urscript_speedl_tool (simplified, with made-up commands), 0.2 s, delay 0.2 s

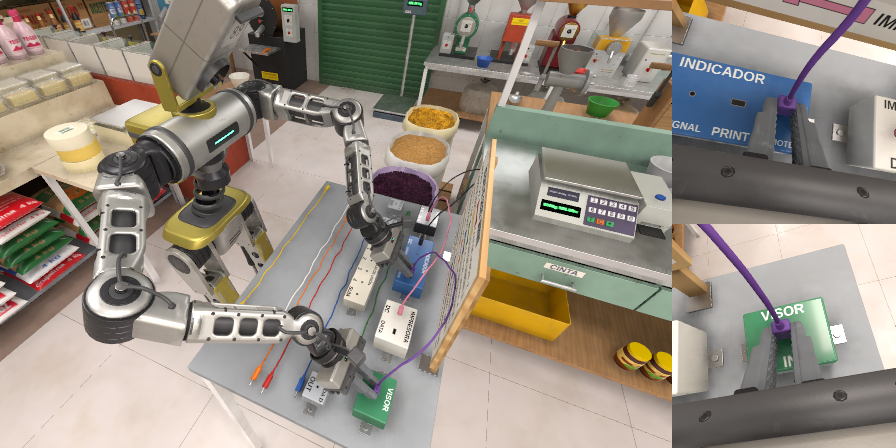R 83 677 232, 65 71 -27, -38 0 -92, 15. L 208 672 530, 65 71 -27, -38 0 -92, 15. Base. Camera 747, 1 69 73, 100 -1 0

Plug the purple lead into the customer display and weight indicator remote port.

right: speedl(in_tool([-0.015, -0.004, 0.017, 0.00, 0.00, 0.00]), a=5)
right: rq_move(255)
left: speedl(in_tool([-0.016, -0.001, 0.016, 0.00, 0.00, 0.00]), a=5)
left: rq_move(255)
set_base([0.000, 0.000, 0.00])
